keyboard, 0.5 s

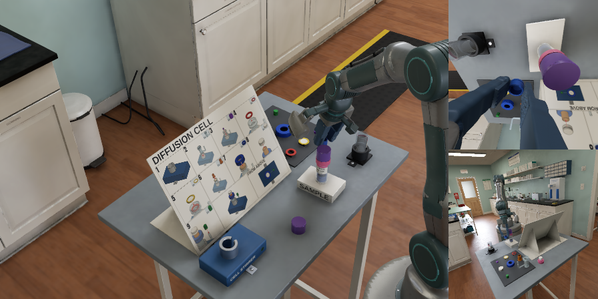R 225 1017 1241, -16 95 26, -87 -1 -49, 26. Base. Camera 1146, -3 64 77, 100 5 0

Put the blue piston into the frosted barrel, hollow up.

> d101 r4 w47 e16 x25
